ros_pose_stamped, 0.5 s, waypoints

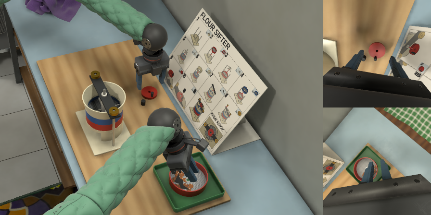R 958 -34 158, 46 -9 -88, -19 -98 0, 20. L 834 412 68, 0 1 -100, 91 42 0, 74. Base. Camera 779 -906 1369, 5 68 -73, 100 0 7
right_pose: {position: {x: 0.9578, y: -0.0341, z: 0.1579}, orientation: {x: 0.965, y: -0.092, z: 0.243, w: 0.024}}
right_gripper: {position: 0.0203}
left_pose: {position: {x: 0.8344, y: 0.4121, z: 0.0682}, orientation: {x: -0.540, y: -0.842, z: -0.003, w: 0.001}}
left_gripper: {position: 0.0741}
base: {forward: 0.0000, left: 0.0000, turn_left: 0.000}

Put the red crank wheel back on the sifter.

right_pose: {position: {x: 0.9577, y: -0.0342, z: 0.1580}, orientation: {x: 0.965, y: -0.093, z: 0.243, w: 0.024}}
left_pose: {position: {x: 0.8335, y: 0.4131, z: 0.0251}, orientation: {x: -0.540, y: -0.842, z: -0.003, w: 0.001}}
